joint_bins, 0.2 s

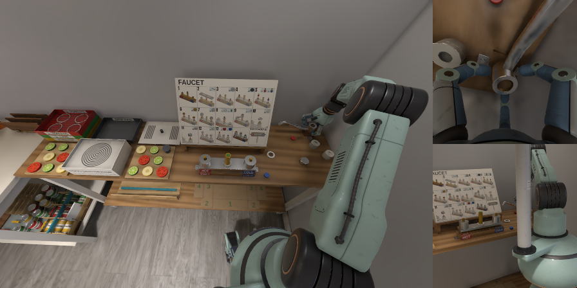R joints 37 53 65 10 49 -29, 532 -391 43, 13 -2 -99, 96 -24 14, 52, tips 0 -34 135, 30 17 135, -29 17 135. Torso joints 289. Base. Camera 43 202 689, 56 -7 -82, -12 -99 0

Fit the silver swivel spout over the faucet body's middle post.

128 128 128 128 128 128 81 128 133 126 124 125 127 131 126 126 128 128 128 128
